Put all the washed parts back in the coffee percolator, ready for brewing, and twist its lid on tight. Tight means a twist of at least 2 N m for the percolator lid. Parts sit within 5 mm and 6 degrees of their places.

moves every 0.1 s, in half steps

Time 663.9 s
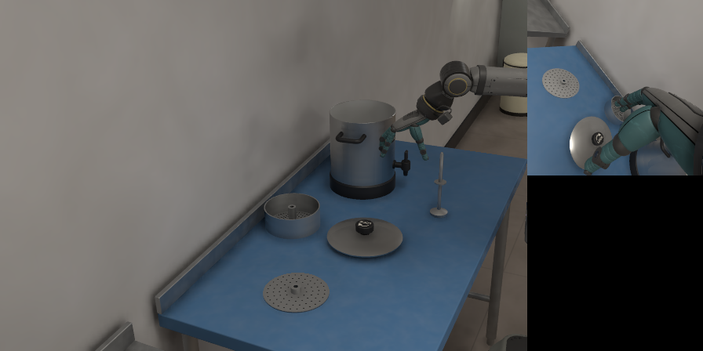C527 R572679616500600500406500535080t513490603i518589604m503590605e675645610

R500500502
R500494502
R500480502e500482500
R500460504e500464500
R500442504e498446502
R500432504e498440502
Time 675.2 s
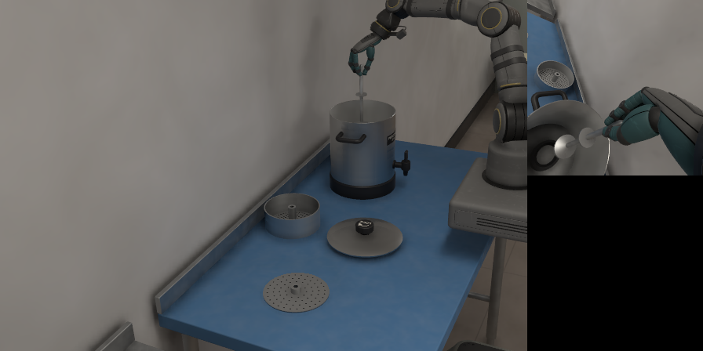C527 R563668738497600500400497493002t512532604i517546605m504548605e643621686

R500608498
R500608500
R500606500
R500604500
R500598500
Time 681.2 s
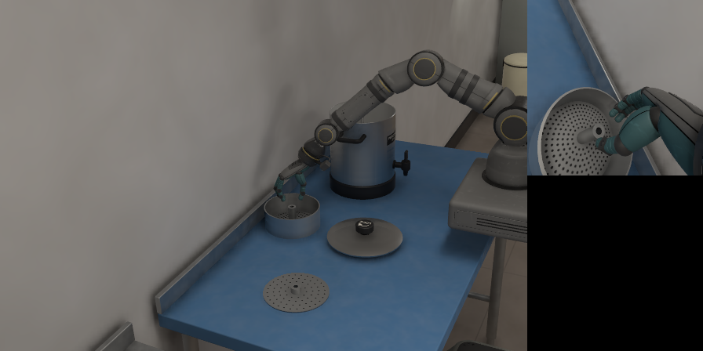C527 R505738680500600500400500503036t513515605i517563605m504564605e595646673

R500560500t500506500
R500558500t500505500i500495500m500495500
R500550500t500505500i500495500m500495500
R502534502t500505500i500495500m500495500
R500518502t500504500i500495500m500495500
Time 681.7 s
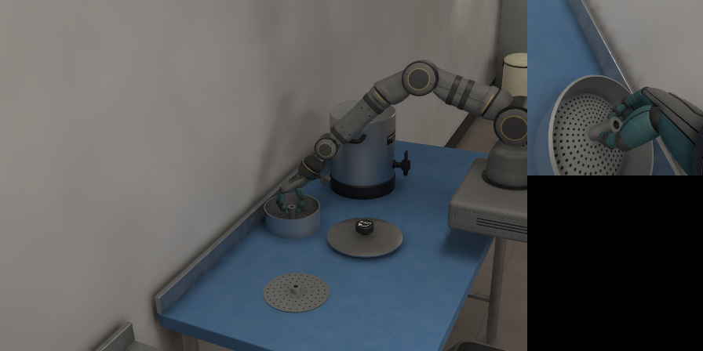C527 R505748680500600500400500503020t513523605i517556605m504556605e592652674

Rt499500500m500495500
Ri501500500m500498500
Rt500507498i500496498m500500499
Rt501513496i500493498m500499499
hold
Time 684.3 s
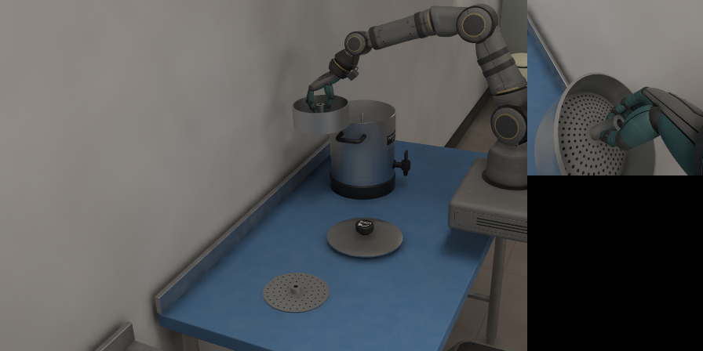C527 R531681706500600500402500520015t513526604i518554605m503554605e625618670

R608480612500510500500
R610492612500510500500
R610500612500510500500
R608508610500508500500
R602514604500506500500
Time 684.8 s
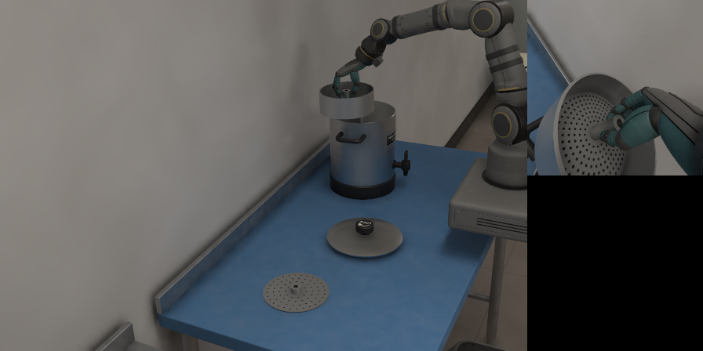C527 R552680727500600500403500526015t513526604i518554605m503554605e634616672

R586516586e529506529
R565514567t503513496m501495498
R541508541500502500500
hold
R508502508
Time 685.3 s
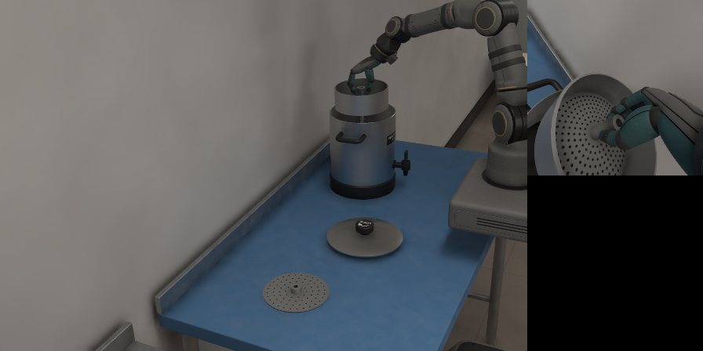C527 R562682738500600500404500527015t514525605i518554605m504554605e638616676

hold
hold
hold
hold
hold
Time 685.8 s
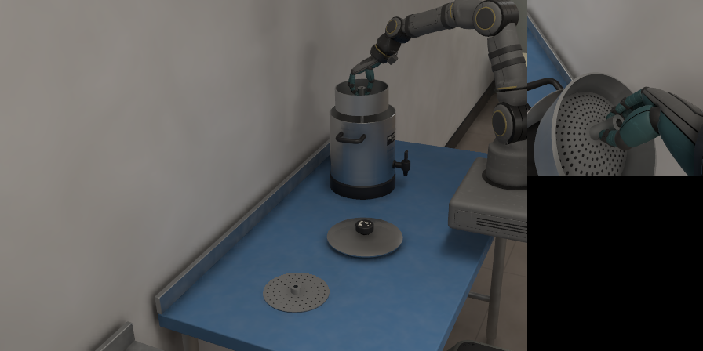C527 R562683738500600500404500527015t514525605i518554605m504554605e638617676

hold
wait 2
R500510500
R502522498502500502500
R502540498502500504500
R502552500
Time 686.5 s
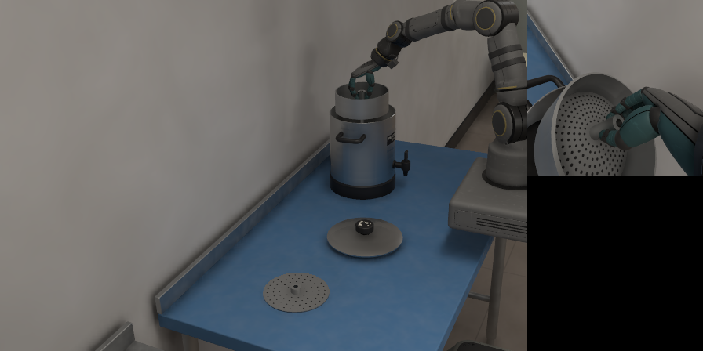C527 R562686738499600501404499527015t514525605i518554605m504554605e638617677

R500562500
R500568500
R500570500t500513495m500496498
R500568500
R500566500
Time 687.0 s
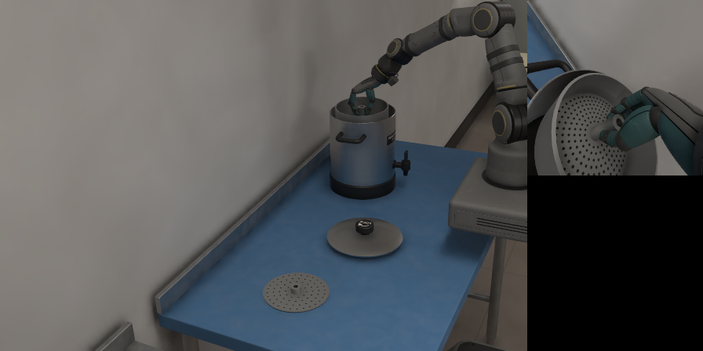C527 R562699738498600501404498527015t513525604i518554605m504554605e638619681

R500564500
R500554500
R500546500
R500536500
R500530500
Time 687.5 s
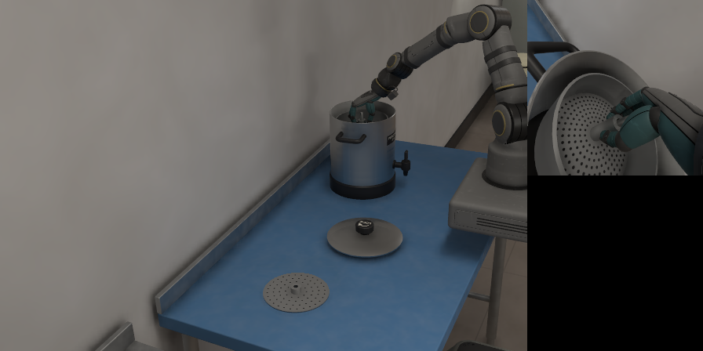C527 R562709738498600501404498527015t513525604i518554605m504554605e637622686

hold
R500510500
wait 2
Rt501510498i499492498m500497499
Rt501503499i500497499m500499499
R500500500t500499500i500501500m500501500
R500496500t500499500i500502500m500502500
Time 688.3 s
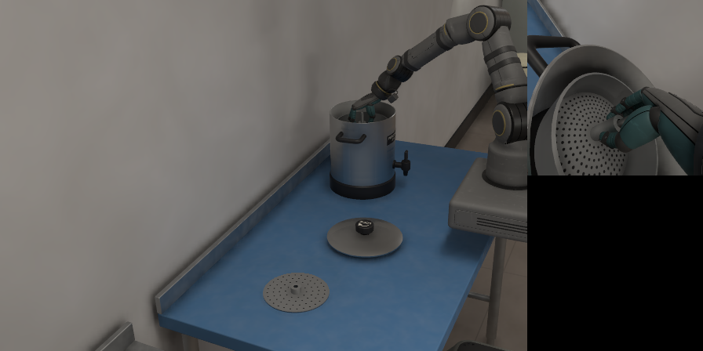C527 R563711738498600501404498527018t513523604i518554605m503554604e637623687

R500484500t500499500i500502500m500502500
R500466500t500498500i500503500m500503500
R498438500t500494500i500507500m500506500
R498418500t500491500i500509500m500509501
R498416494
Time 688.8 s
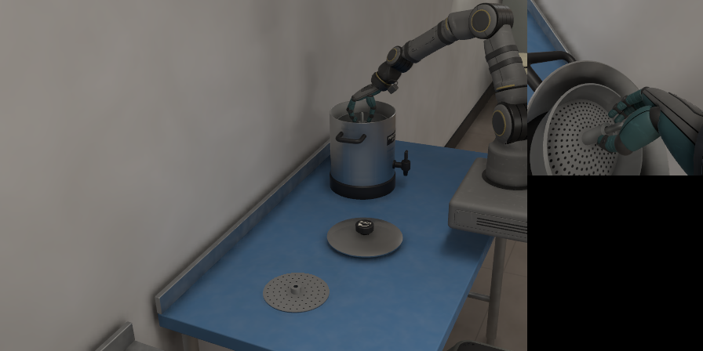C527 R562702738498600501404498527033t513517604i518563606m503562605e637620683

R494426484
R485440458
R474450429500496500500
R462460397500492500500
R455470377500488498500
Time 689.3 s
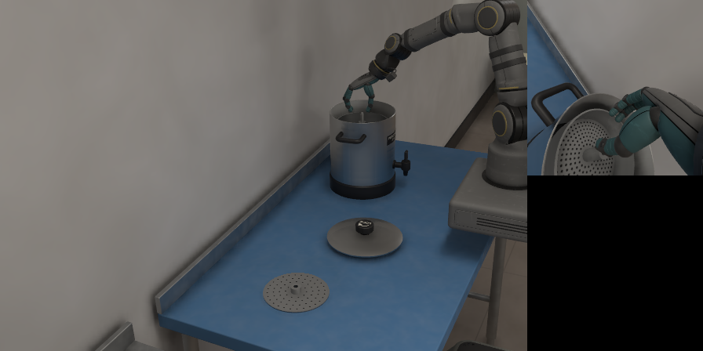C527 R559691727498600501403498525038t513514604i518565605m503565605e638615674

R449484365500484498500
R447500361498480498500
R445516359498478500500
R445530361498476500500
R445540363500474500500
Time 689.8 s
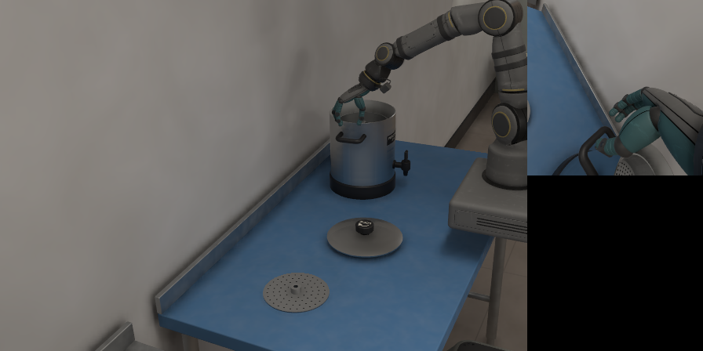C527 R548692700499600501401498512038t513514604i518565605m503565605e637613664

R445548365500474500500
R445554367500474500500
R445560369498474500500
R447564369498474498500
R447566371500474498500
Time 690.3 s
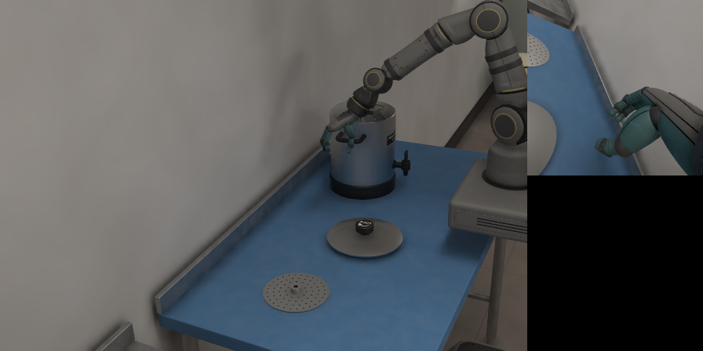C527 R538703675499600501400499495038t513514604i518565605m503565605e631614665

R445566373500474500500
R445568373500476500500
R445570375500476500500
R447570373500476500500
R447570373500474500500
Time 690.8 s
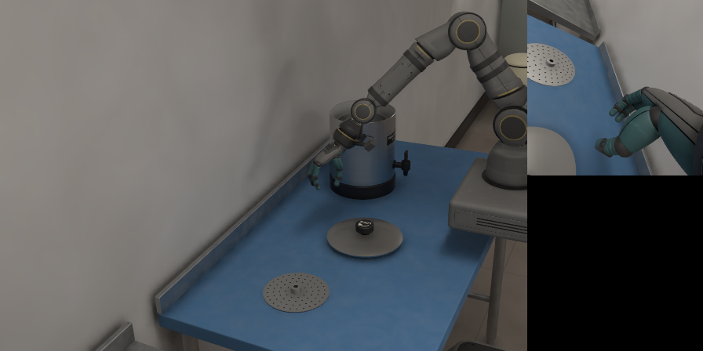C527 R528716651500600501402500479038t513514604i518565605m503565605e616620663

R447570373498474500500
R447570373498474500500
R447570375500474500500
R447570375500474500500
R447570375500474502500
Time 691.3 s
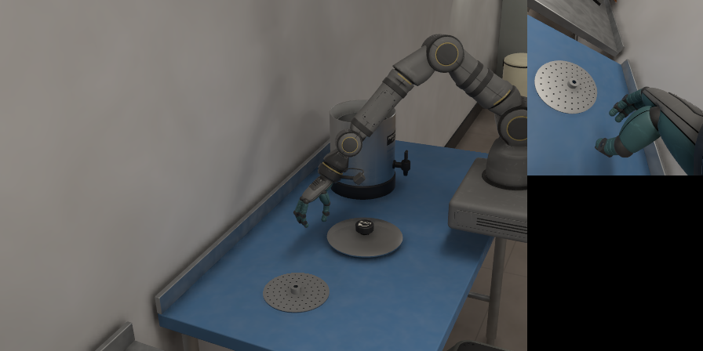C527 R518729627501600500407501463038t513514604i518565605m503565605e601631656

R447570375500476502500
R447570375498478500500
R449568379498482500500
R451566385498486500500
R460556403
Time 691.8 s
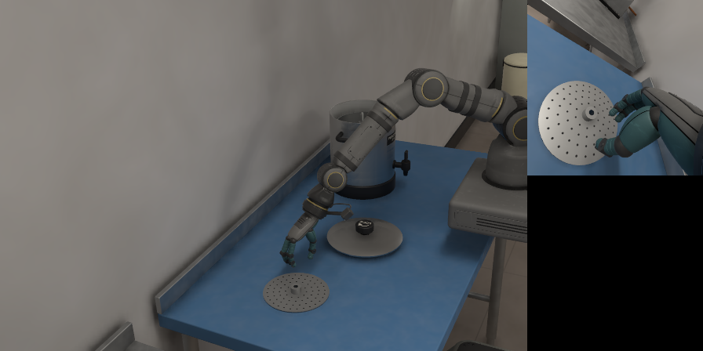C527 R508743604501600500413501451038t513514604i518565605m503565605e589648643

R470542423500494502500
R481526452
hold
R496504492
hold
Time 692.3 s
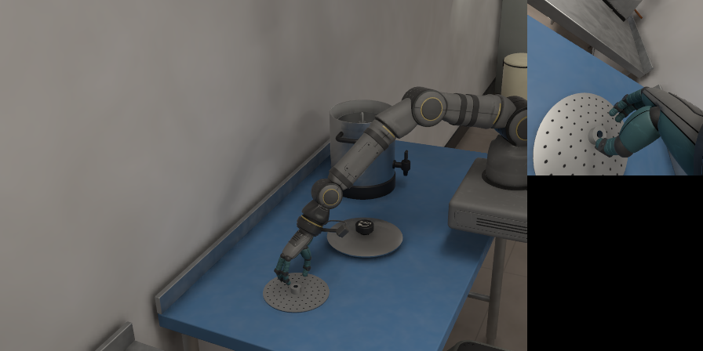C527 R505747595500600500414500449038t513514604i518565605m503565605e587657636

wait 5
R500498504
hold
hold
hold
R500512504
R500524504
R500536506
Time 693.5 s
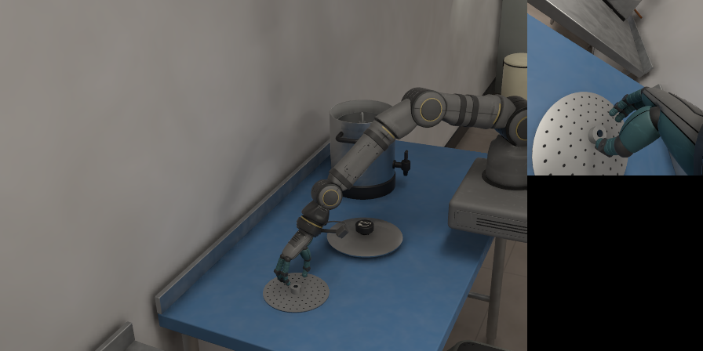C527 R505749596500600500414500449038t513514604i518565605m503565605e587658636

R500542506t500503500i500497500m500497500
R500538504t500505500i500495500m500495500
R500534504i500495500m500495500
R500524502t500504500i500494500m500495500
Rt500504500i500494500m500494500
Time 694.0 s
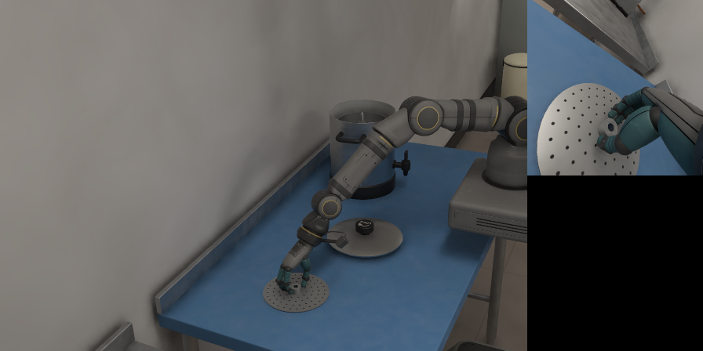C527 R505756596500600500414500449028t513518604i518559606m503560605e585664637

Ri500494500m500494500
Rt500503500i500494500m500494500
Rt500499500i500494500m500494500
Rt500501499i500498499m500499499
Rt500507499i499497499m500499499
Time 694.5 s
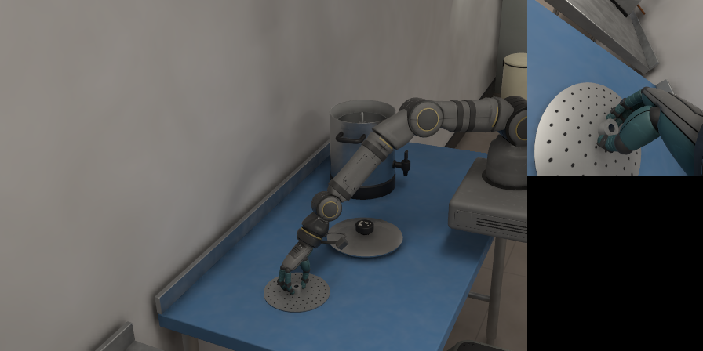C527 R504756596500600500414500449021t513518604i518553606m503552606e585664637

Rt501513498i499496498
Rt501514497i499494498m500498499
Ri500492498m500496499
Rm500495498
hold
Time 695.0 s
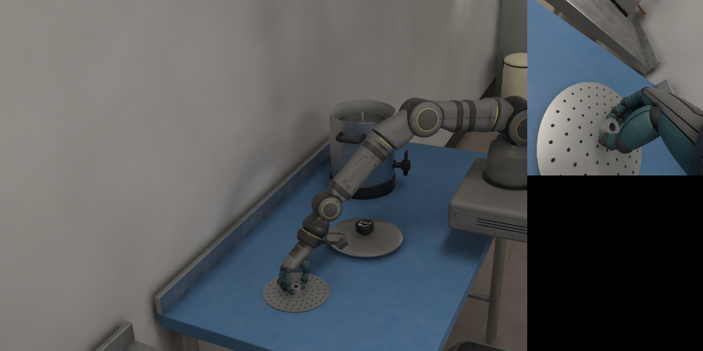C527 R504756596500600500414500449019t513522604i518553606m503553605e585664637

R502500502
hold
hold
R502480504
R504460508
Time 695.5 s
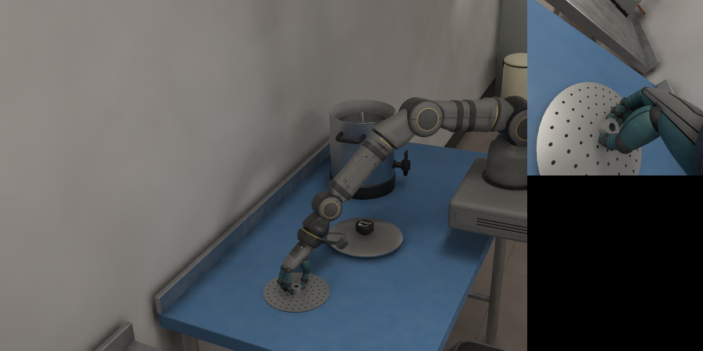C527 R505756596500600500414500449019t512522604i518553606m503553605e585664637

R509432526500502500500
R517414548500504500500
R528404575500508500500
R538404595500512500500
R544408609500518500500
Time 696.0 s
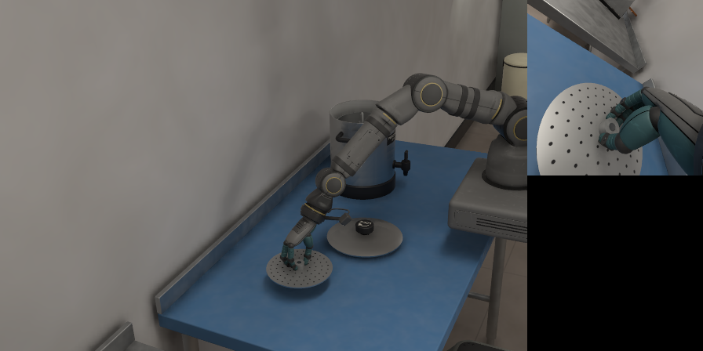C527 R508742605500600500412500452019t513522604i518553606m503553605e589649643

R547412615500524500500
R549416617500526498500
R549418619500528498500
R549418621500528498500
R549418621500530500500
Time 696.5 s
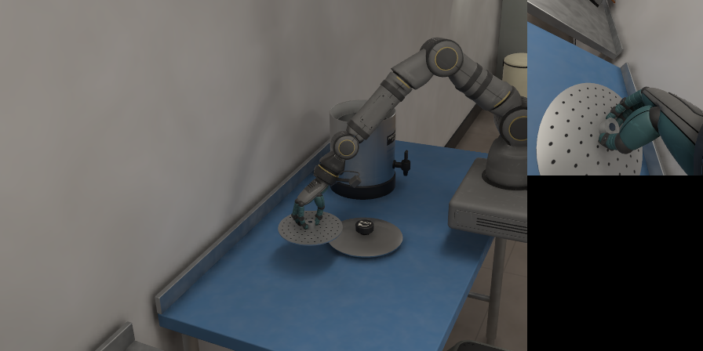C527 R516726627500600500406500467019t513522604i518553606m503553605e601631653

R549420621500530500500
R549420621500530500500
R549422623500530498500
R551422623500528498500
R551424623500528498500
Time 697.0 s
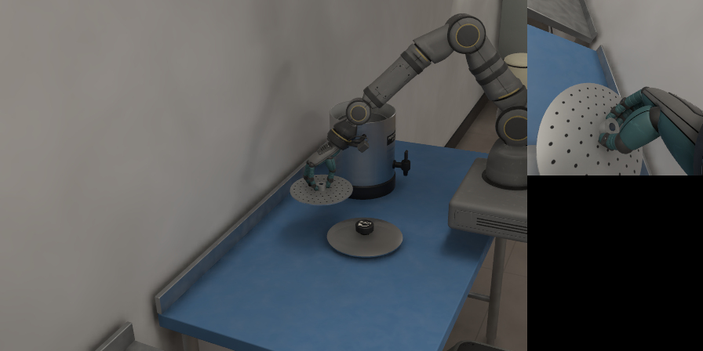C527 R525711650500600500401500486019t513522604i518553606m503553605e615619658

R551426623502528500500
R551428623500530500500i499491497m501496499
R551430623502530500500
R551434625500530498500
R553438627500528498500
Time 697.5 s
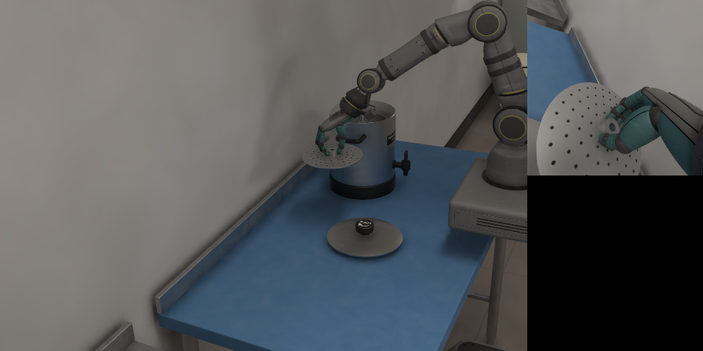C527 R535697673500600500400500505019t512522604i518553605m503553605e628614659

R553444631500528498500
R555450633500528500500
R555458635500528500500
R557466635500530500500
R557476637500530500500
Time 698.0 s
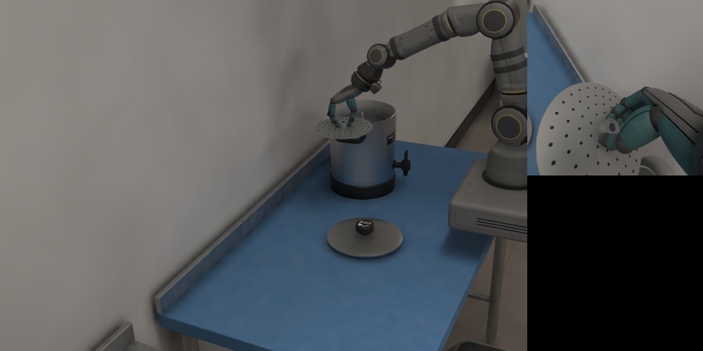C527 R545688698500600500403500523019t512521604i518553605m504553605e634612660

R559486637500530500500
R561496639500526500500
R561504637500524500500
R559512633502520500500
R555518623
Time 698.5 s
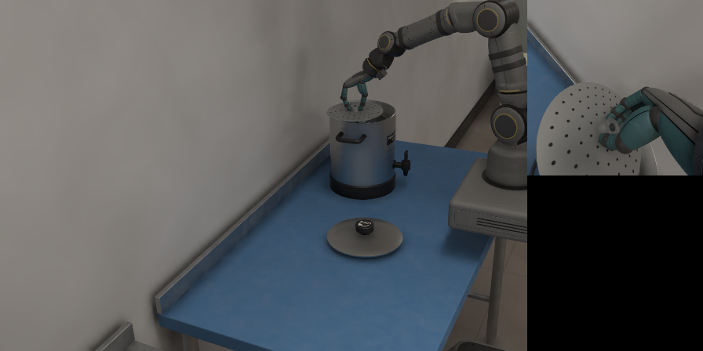C527 R556687723500600499408500540019t512521604i518553605m504553605e634613665

R544520603502510500500t502512497
R534516579
R521510550
hold
hold
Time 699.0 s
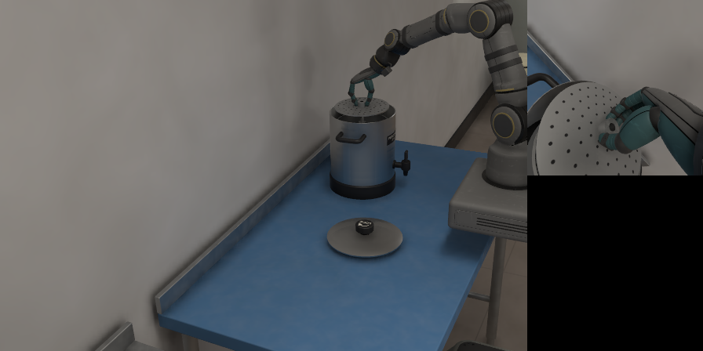C527 R562690738500600500410500543019t513521604i518553605m504553605e633616672

R502500504
hold
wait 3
R500500498
hold
hold
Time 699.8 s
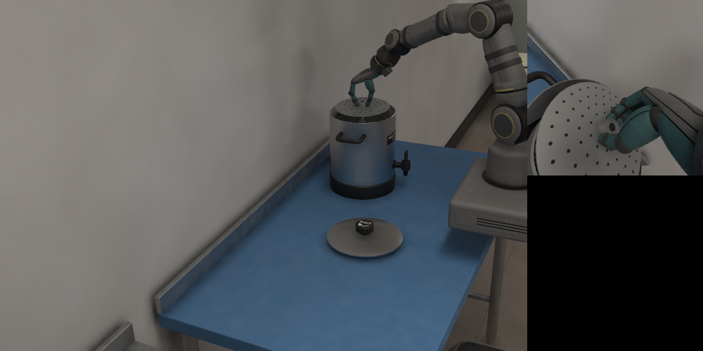C527 R562690738500600500410500544019t513521604i518553605m504553605e633616672

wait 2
R498510500
R498522502502500500500
R498538502502500502500
R500548502
R500548502
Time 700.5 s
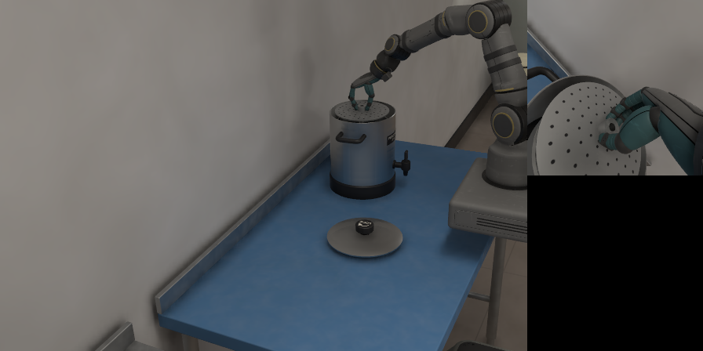C527 R562695738499600501410499544019t513521604i518553605m504553605e633617674

R500544500
R500536502
R500530500
R500520500
hold
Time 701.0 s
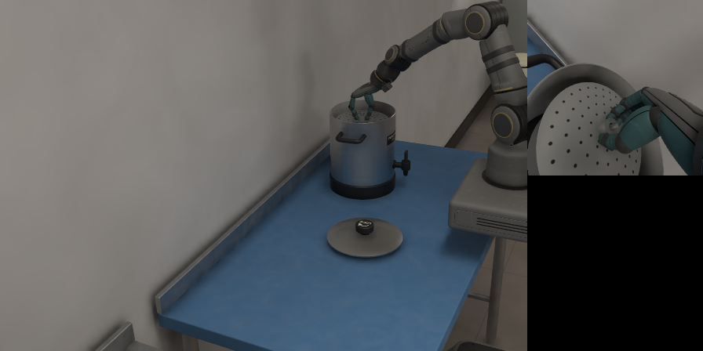C527 R562702738499600501410499544019t513521604i518553605m504553605e632618676

hold
R500504500
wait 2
Rt501506499i499496499m500498500
R500502500t500499500i500499500m500499500
Ri500501500m500501500
R500498500t500498500i500502500m500502500
R500486500t500498500i500503500m500503500
R500470500t500497500i500503500m500503500
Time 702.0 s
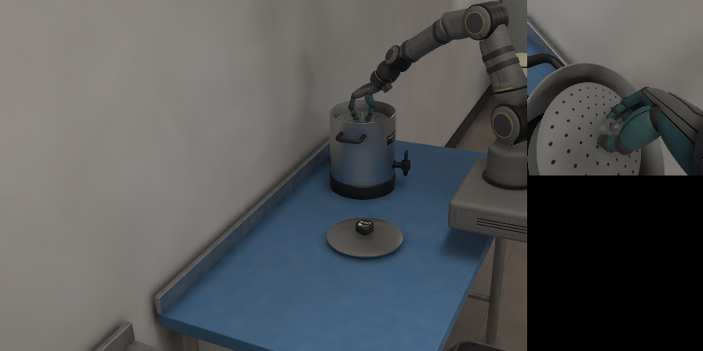C527 R562701738499600501410499544024t513519604i518556606m503556606e632618676

R498454496t500492500i500510500m500510500
R496448484t500488500i500514500m500515500
R489450458500496500500t500484500i500518500m500516500
R482454428500490500500t500489500m500512499
R476462399500476498500t500495500
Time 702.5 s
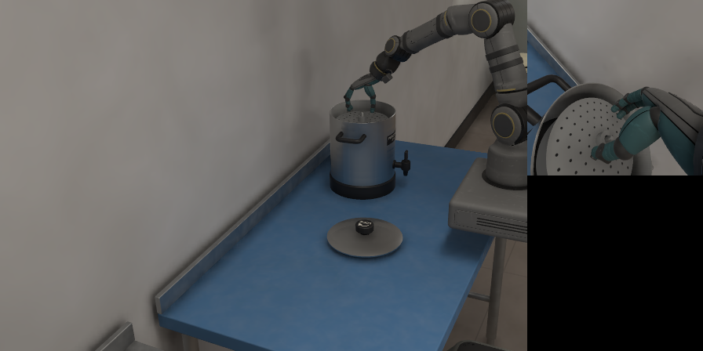C527 R560692732499600501409498541059t512503604i518575606m503574605e634615671

R471470381500464498500
R471482373500454498500
R473494373498450500500m500501500
R477512374498446500500
R481528378498446500500
